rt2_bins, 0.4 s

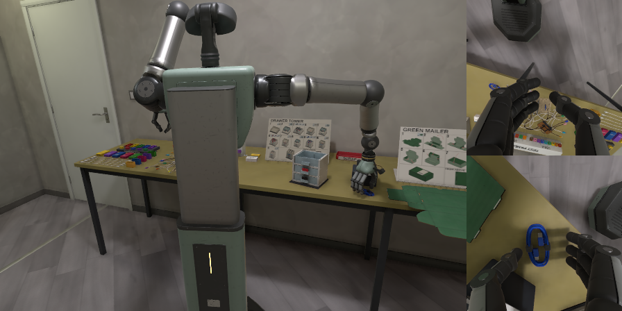R 361 -670 32, -1 0 -100, -52 85 1, 72, tips 0 -46 145, 23 44 146, 0 44 146, -23 44 146. L 399 332 334, 0 1 -100, -1 100 1, 15, tips 0 17 144, 23 -15 146, 0 -16 146, -23 -15 146. Base. Camera -966 -206 659, 94 13 -32, 12 -99 -4

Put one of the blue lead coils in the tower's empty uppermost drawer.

0 128 129 122 128 128 129 109 128 128 128 128 128 128 128 128 128 128 128 128 128 128 128 128 128 128 223 128 128 128 128 128 128 128 128 128 128 128 128 128 128 128
